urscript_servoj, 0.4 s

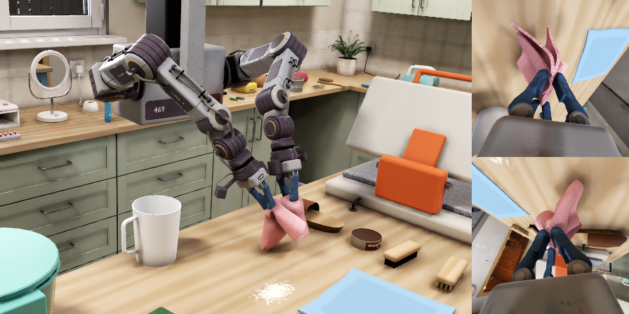R joints 118 10 35 95 10 -2 -92, 479 -30 141, 38 43 -82, -92 7 -39, 3. L joints 116 -1 46 85 44 -7 -96, 484 44 145, 39 -4 -92, 92 -6 39, 6. Torso joints 686. Base. Camera 1371 -933 671, -71 63 -31, 65 76 6
servoj([2.0561, 0.1673, 0.6123, 1.6631, 0.1831, -0.0305, -1.6056]) # right
rq_move(243) # right
servoj([2.0267, -0.0121, 0.8048, 1.4904, 0.7688, -0.1172, -1.6733]) # left
rq_move(232) # left
set_torso([0.686])
set_base([0.000, 0.000, 0.0000])

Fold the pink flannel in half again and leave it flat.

servoj([1.9447, 0.2545, 0.6551, 1.5124, 0.0615, -0.4177, -1.5913]) # right
rq_move(236) # right
servoj([2.0336, -0.1890, 0.7402, 1.2100, 0.9567, -0.6161, -1.7658]) # left
rq_move(237) # left
